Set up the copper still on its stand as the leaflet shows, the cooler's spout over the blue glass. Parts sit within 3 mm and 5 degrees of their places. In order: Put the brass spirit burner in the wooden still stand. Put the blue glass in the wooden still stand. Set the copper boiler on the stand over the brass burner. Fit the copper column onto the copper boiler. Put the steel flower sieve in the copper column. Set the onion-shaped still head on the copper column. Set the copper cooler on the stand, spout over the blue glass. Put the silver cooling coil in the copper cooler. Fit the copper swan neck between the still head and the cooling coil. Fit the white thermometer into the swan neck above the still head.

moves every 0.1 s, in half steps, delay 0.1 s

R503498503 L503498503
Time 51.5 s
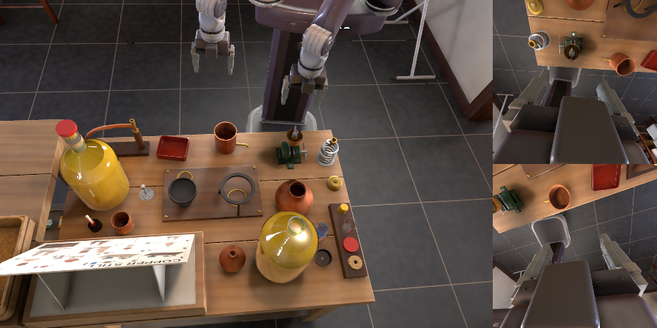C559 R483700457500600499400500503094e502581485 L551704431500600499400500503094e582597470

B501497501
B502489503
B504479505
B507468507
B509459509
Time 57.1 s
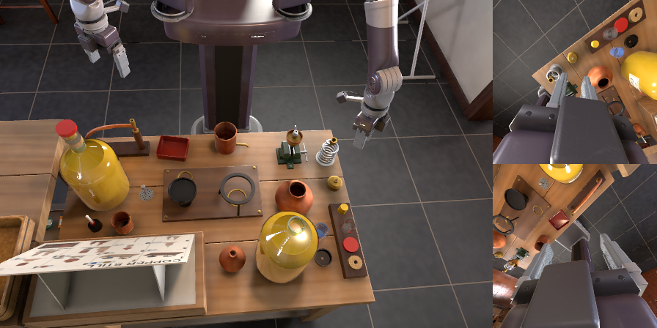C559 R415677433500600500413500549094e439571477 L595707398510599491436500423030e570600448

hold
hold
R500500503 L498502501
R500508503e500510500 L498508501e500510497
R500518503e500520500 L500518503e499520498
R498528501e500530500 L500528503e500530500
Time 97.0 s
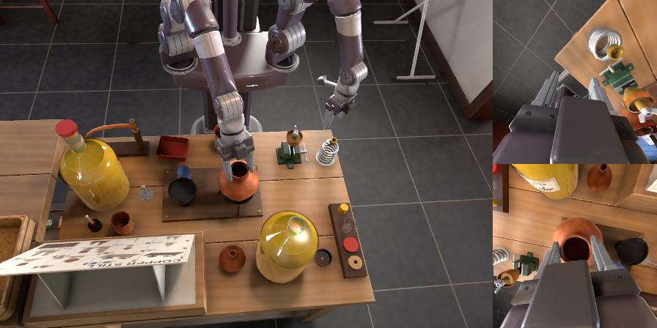C559 R507729380517593466410501457059e472639453 L591747449500600500424500435060e564634481

hold
hold
R498496501
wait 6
R500498503
R501502502501500502500
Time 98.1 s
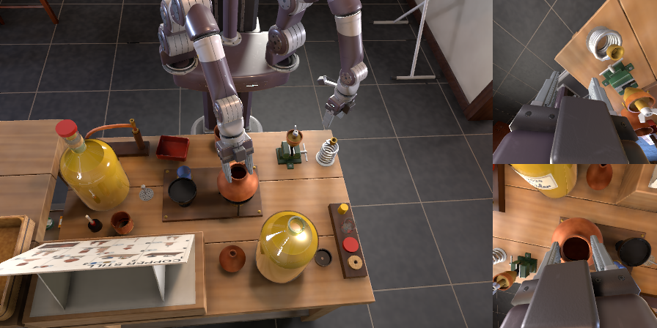C559 R506731380517593466410501457059e472640452 L591747449500600500424500435060e564634481

R503504503501500504500
R503506503
R500508503
R497508503
R497506503
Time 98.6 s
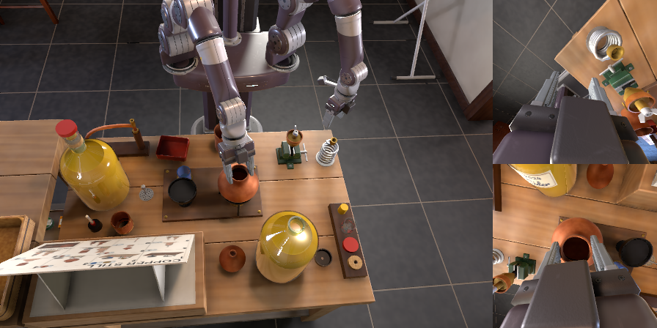C559 R507733380515593467410499457059e473641451 L591747449500600500424500435060e564634481

R500506503
R500508503
R497508503
R498496501
hold
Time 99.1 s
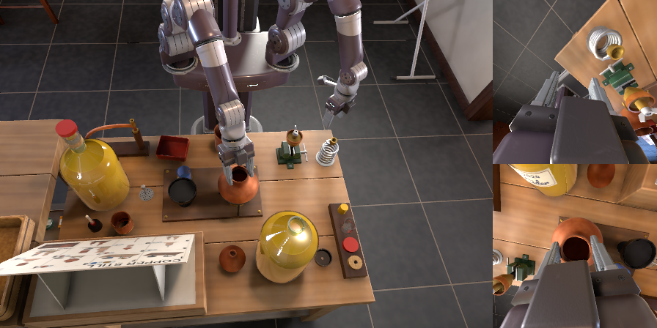C559 R507735380516593466410500457059e473642450 L591747450500600500424500435060e564634481

R498496501
hold
hold
hold
R495496504
R493496503
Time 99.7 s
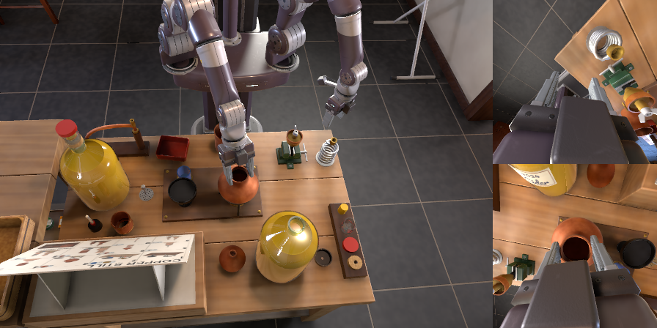C559 R507735380515593467410499457059e473642451 L591747449500600500424500435060e564634481

hold
R496498501500500500515
hold
hold
hold
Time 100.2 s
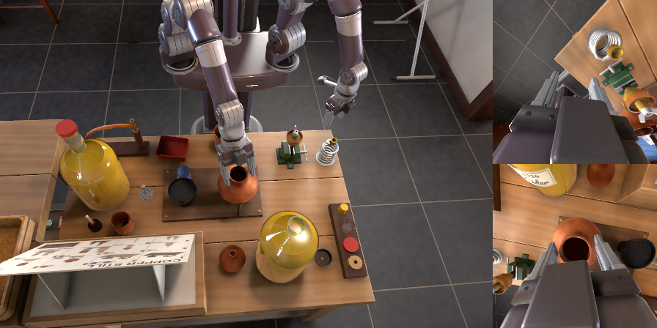C559 R507735380516593467410500457074e473641450 L591747449500600500424500435060e564634481

hold
hold
R498470501
R492442499500504500500
R463438486500516503500
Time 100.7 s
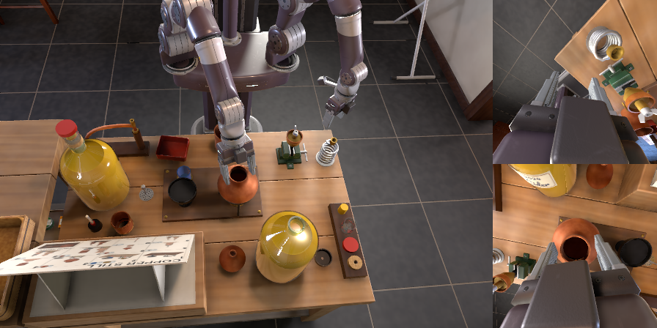C559 R506729380515593467409500458074e471639453 L591747449500600500424500435060e564634481

R432448467500526503500
R413468457500532503500
R404486452498536504504
R398496454498538504500
R398502457498538504500
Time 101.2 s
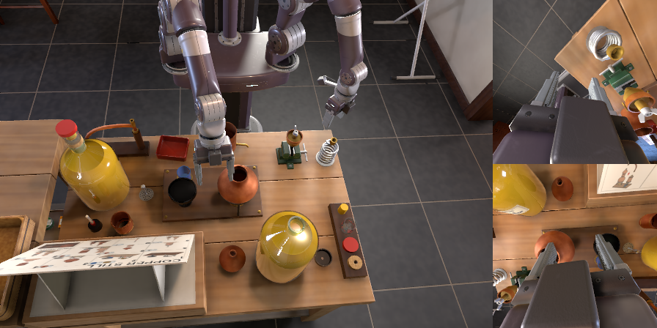C559 R486721369503593464401497483078e466638451 L591747449500600500424500435060e564634481

R396510461498536504500
R394516465498536507504
R395524469498536507500
R397528475498534504500
R397534481498534501500
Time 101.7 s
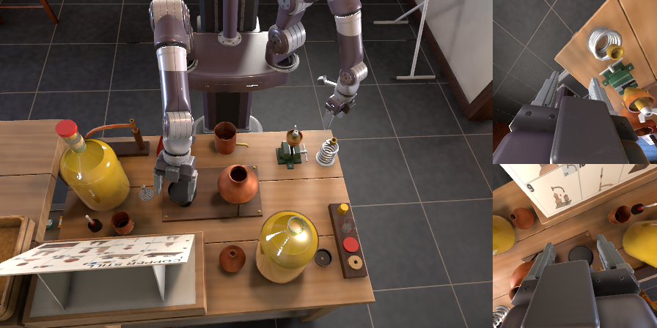C559 R457726359487593465402493518082e458643443 L591747449500600500424500435060e564634481

R398540485497534500500
R400546488496532498500
R403548491497530497503
R406550492497530497500
R410554493497530497500
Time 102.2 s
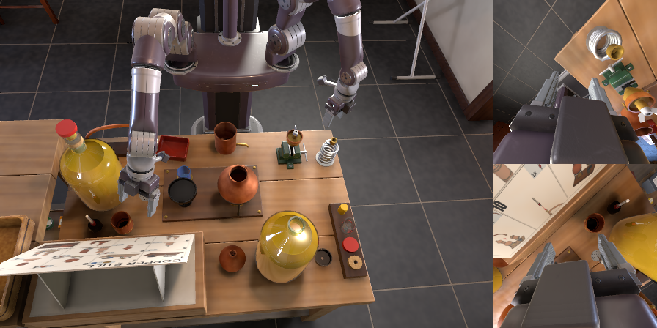C559 R430737355479593469412496546085e448651435 L591747449500600500424500435060e564634481

R420556493496526498500
R434558495496522498500
R458554498497514497500
R480544501499508498500
R491530502498504501500
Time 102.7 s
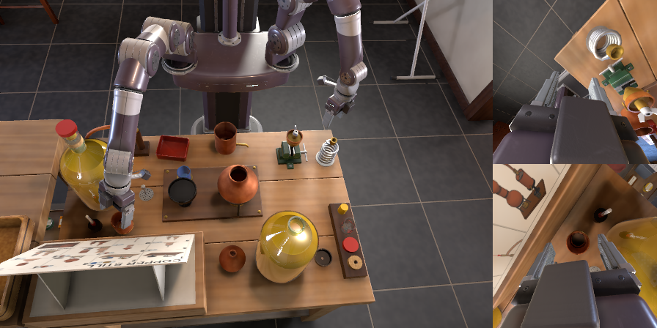C559 R413753353477593472422500563085e438663429 L591747449500600500424500435060e564634481

R498514501
R501504502
R501502502
hold
hold
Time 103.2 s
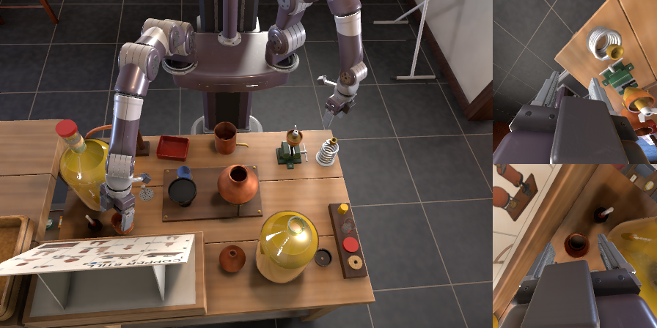C559 R412756353476593471423499564085e438666427 L591747449500600500424500435060e564634481

R500498503
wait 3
R501498502
hold
R501498502
hold
hold
R500518503
R500536503
R500544503499500498500
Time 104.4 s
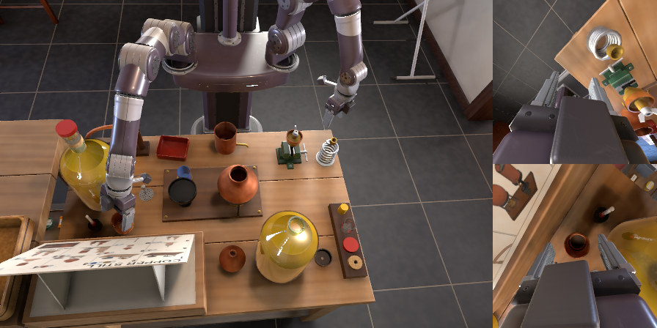C559 R413758353476593471423499564085e438667427 L591747449500600500424500435060e564634481

R500542503
R501534502
R501522502
R501510502
hold
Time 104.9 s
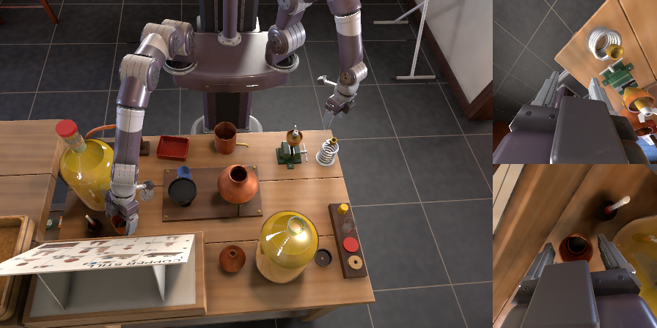C559 R413769353476593471423500564085e437673424 L591747449500600500424500435060e564634481

R500498503
R500498503500500500465
hold
hold
hold
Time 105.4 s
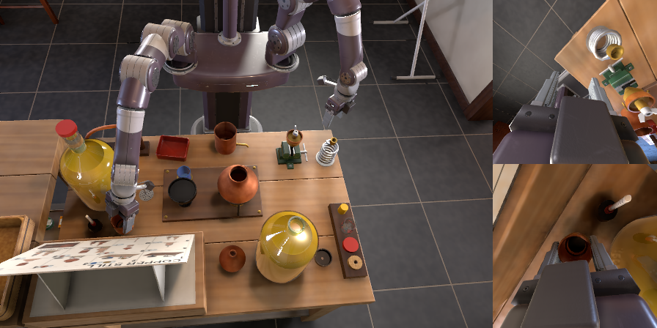C559 R413769353476593471423500564057e437673424 L591747449500600500424500435060e564634481

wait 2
R505472503500498500490
R514444504500494500500
R537428511500488500500
R561426518500480500500
R576428521500474500500
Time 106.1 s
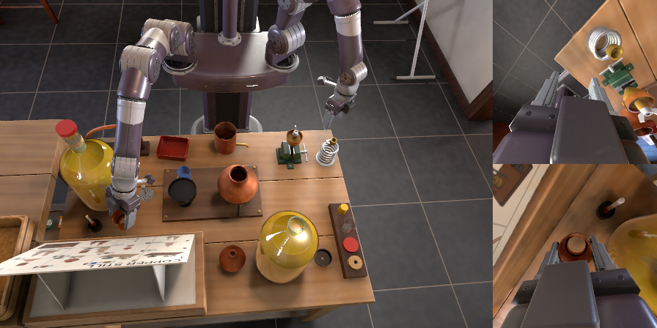C559 R417759355478593470420500560058e439665428 L591747449500600500424500435060e564634481

R583434523502474499500
R584438524502474499500
R587440525502472499500
R587442525500470500500
R589442523500470500500
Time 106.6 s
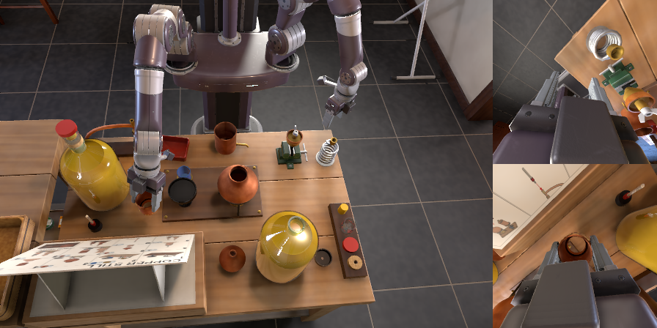C559 R439742361485593465408500538058e449649438 L591747449500600500424500435060e564634481

R590442525502470499500
R588442526500470497500
R587442525500468497500
R587442525502468499500
R588442526500468500500
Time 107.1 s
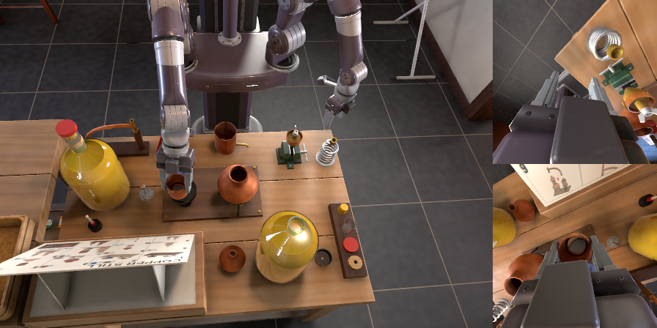C559 R463726367496593463401500510058e457639449 L591747449500600500424500435060e564634481

R590442525500468500500
R588442526502468499500
R590444528500468497500
R592452528500468497500
R594466527499466498500
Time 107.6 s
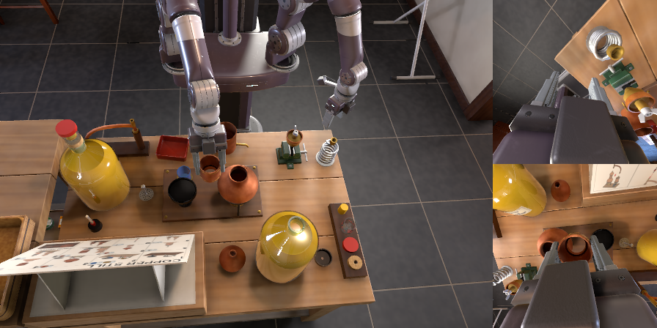C559 R488711374507593463402500480058e463634457 L591747449500600500424500435060e564634481

R580500523499470498500
R559532519502476499500
R533546512502486499500
R512542506499492498500
R501528504
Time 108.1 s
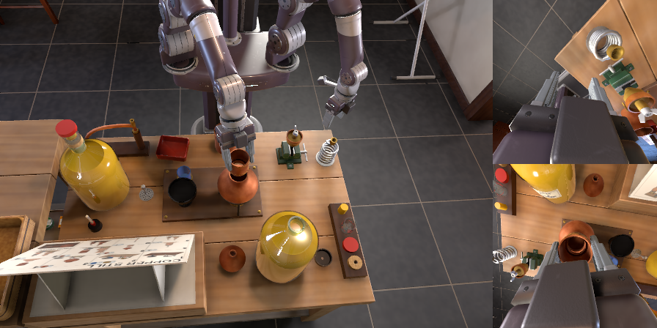C559 R507715380516593466410500457058e470636457 L591747449500600500424500435060e564634481

R498512504
R498504501
hold
hold
hold
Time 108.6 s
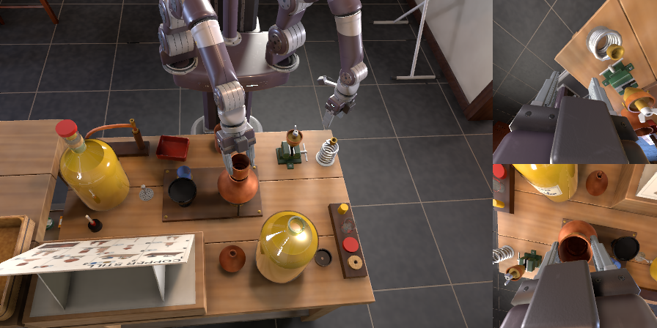C559 R507719380516593466410500456058e470637456 L591747449500600500424500435060e564634481

hold
hold
hold
R497498503
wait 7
R497504503
R498508504
R500510503502500499500
R498508501
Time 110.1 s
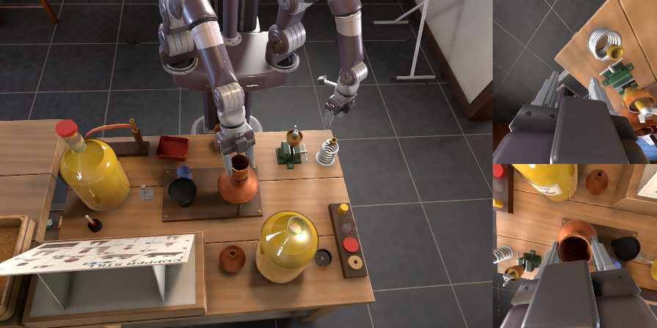C559 R507720380516593466410500457058e470637456 L591747449500600500424500435060e564634481

R497508503
R497508503
R498508501
R497510500
R497510500498500501500
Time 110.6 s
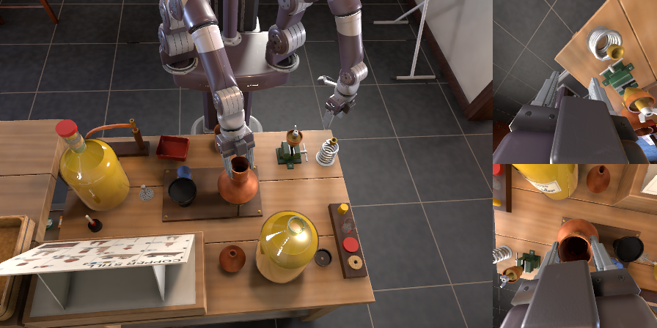C559 R507723380517593467410501457058e470638455 L591747449500600500424500435060e564634481

R497508500
R497498503500500500500
hold
hold
hold
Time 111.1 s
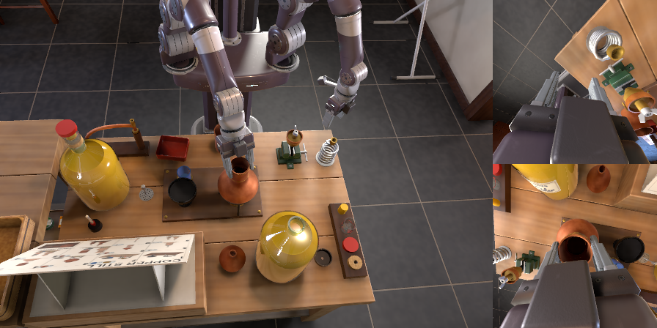C559 R507724380517593467410501457058e470638455 L591747449500600500424500435060e564634481

hold
hold
R497498500500500500516
hold
hold
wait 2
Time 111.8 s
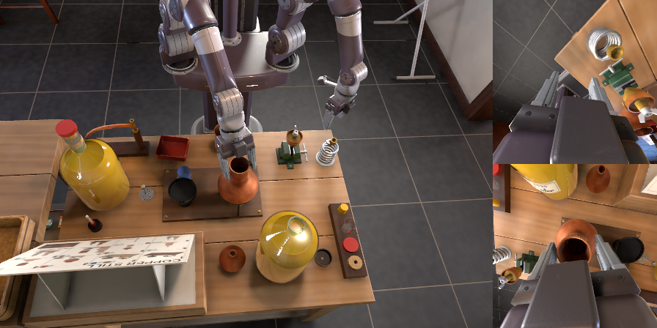C559 R506724380517593467410501457074e470638454 L591747449500600500424500435060e564634481

hold
R498470501 L473494501499508498500
R493442503 L443492503496518498500
R469434515503504503500 L423488503495526497500
R443446525507510505500 L413486504495532497500e454480522
R421472533508516504500e486482514 L413488504493536498500e460478520
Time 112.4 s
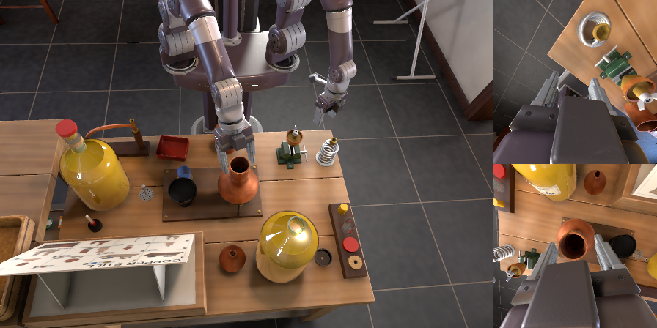C559 R504714381515593468409500458074e468635458 L581745449502600498417500445060e558631485

R405500541510518502500e461484534 L417490503494536499500e465480518
R400516545510520502500e461488534 L422490502494534499500e469486522
R399520546511522504500e466488528 L424488502494534499497
R399524546512524506500e469490522 L426490504496536501497
R400524545511524504500e471492518 L429490501496536501500
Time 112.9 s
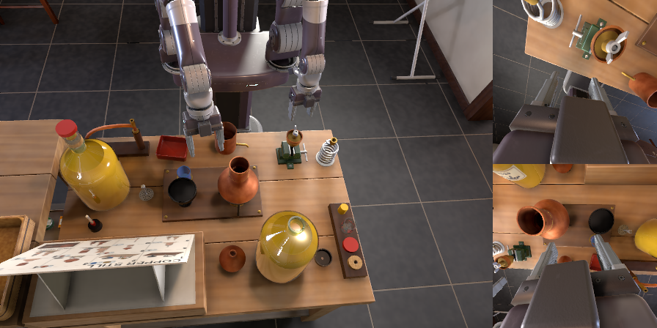C559 R479714391508596474403501474074e458629467 L559743449503600491403501475057e548627491

R402524544513526503500e475494517 L432490501494536502500
R402524544513528503500e476496515 L432490501494536502500
R401526547513530503500e476496512 L430492503495536504500
R401524547511532501500e475498507 L430492503495536504497
R402524544511532501500e475500505 L429490501494536502500
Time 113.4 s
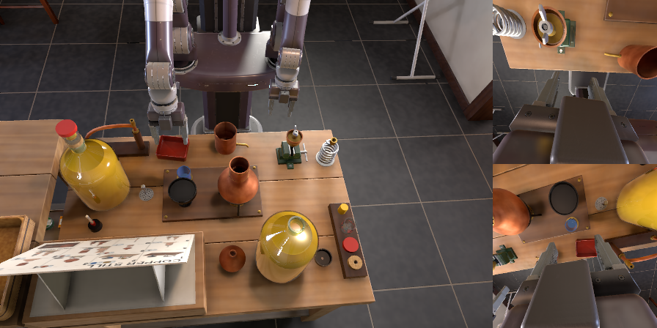C559 R452720403501599483400501499074e451628472 L539740449499599486400500509057e544626496

R402524544511532501500e473502499 L427490502494536502500
R403524545511534501500e472504494 L424490502495534504500
R406524546511536501500e468506492 L422490502495534504500
R412522541510534500500e468508490 L415490500495536504500
R422520537509530498500e467510488 L408488495497536505496
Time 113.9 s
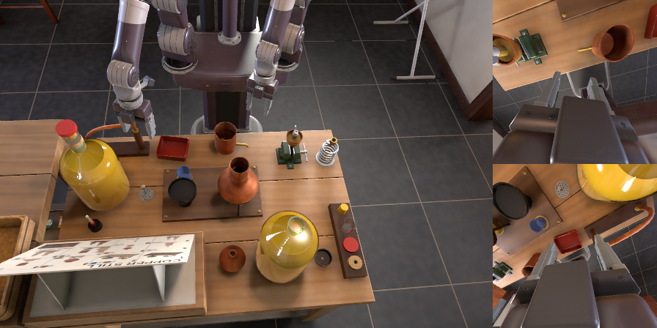C559 R425727415498600493405501530074e443628472 L519738449493598482409501540054e541625497

R437516530507524499500e471510490 L402488487495532507500
R454512522506518501500e478508492 L398490479493528508500
R472506513504510499500e485506494 L401492470493524508500
R487502506503504500500e492504496 L403492460495518507496
R495500504501502502500e499500498 L407494452495512507500
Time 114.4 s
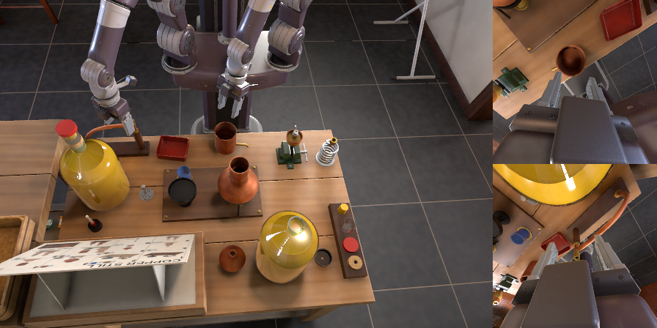C559 R409731422500600499413501549074e436630469 L493735444484597480424501565050e532627490

Re500500500 L412494443493508508500
R501498502 L417496436493506508500
R501498502 L423498431493502508500
L425498427493500508500
L425498427493500508497
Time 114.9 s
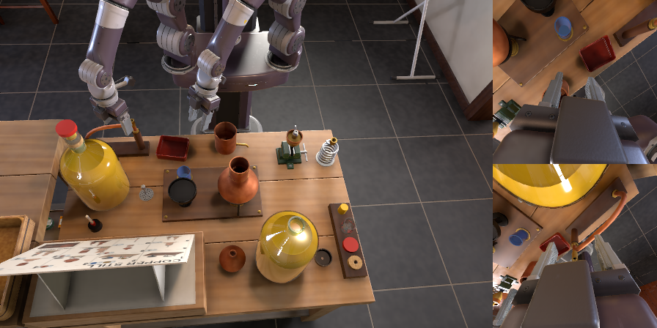C559 R408731422500600500413500549074e435631469 L467734426478595477428500570046e516636475

L427496426492502509497
L427498426492502509500
L425498424492500506500
L427498426492500506500
L427504426493500508500
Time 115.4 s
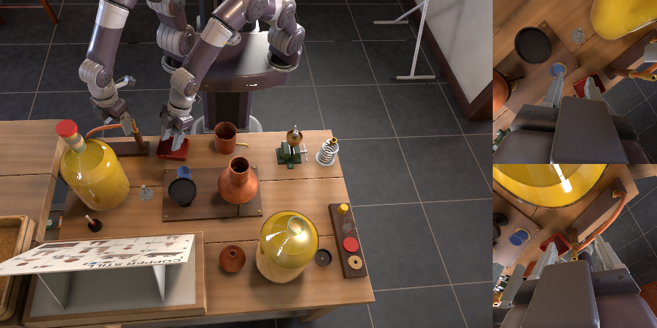C559 R408731422499600500413500549074e435631469 L448734407473592472429500570043e506646466

L428512427493500508500
L433528431491500508500
L440546438491500508500
L456560456493500508500
L473566473493500508500
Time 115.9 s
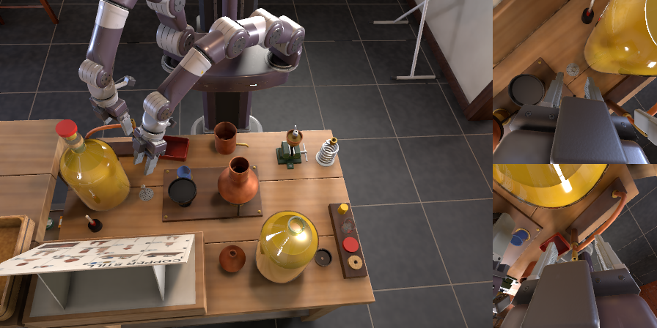C559 R408731422500600500413500549074e436631470 L429740388468589467429500570043e494668453

L486560486
L496548495495500504500
L502530499
L501512502
L501504502
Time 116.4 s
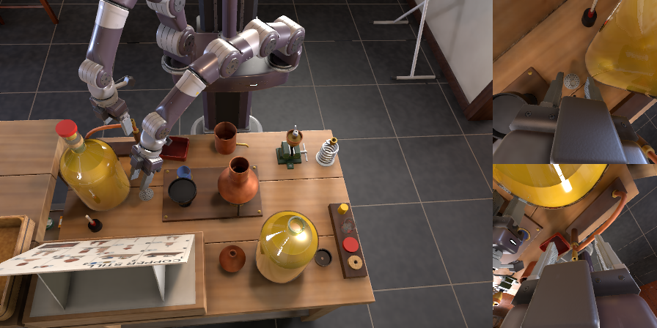C559 R408731422500600500413500549074e435631470 L425755383465587465429500570043e491680450

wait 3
L503498503
hold
R504498502
hold
R504498502
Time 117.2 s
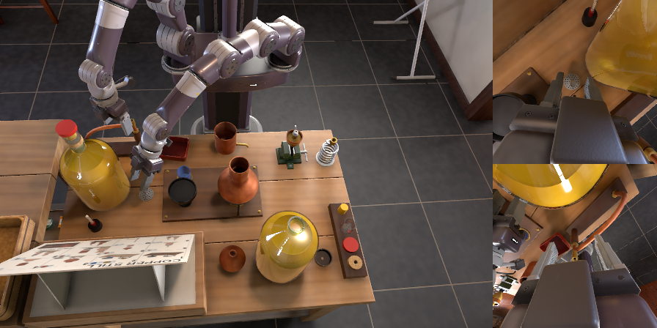C559 R408731422500600500413500549074e436631470 L425755383465587464429500570043e491680450

hold
hold
L500520500
L499540498500498500500
L499540498
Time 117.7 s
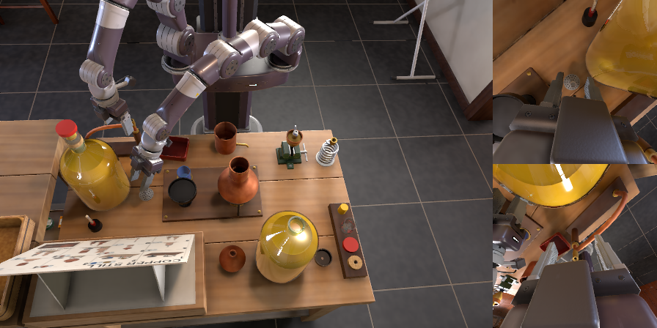C559 R409731422500600500413500549074e436630470 L425759383465587465429500570043e490684449

L501528502
L503514503
hold
hold
L501496502500500500465
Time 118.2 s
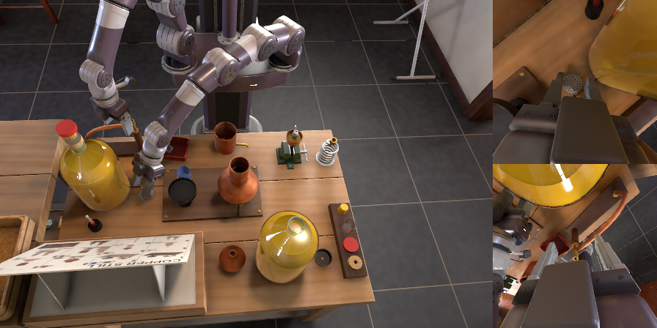C559 R409731422500600500413500549074e436630470 L425764383465587464428500570043e490687449

hold
hold
hold
hold
L501498502500500500495
hold
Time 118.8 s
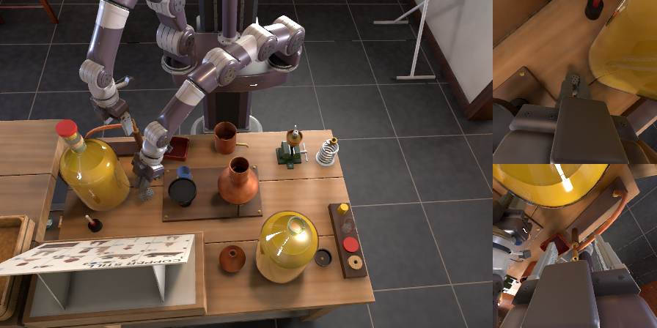C559 R409731422500600500413500549074e436630470 L425764383465587464428500570013e490687449

hold
hold
L503498503
L505498503
hold
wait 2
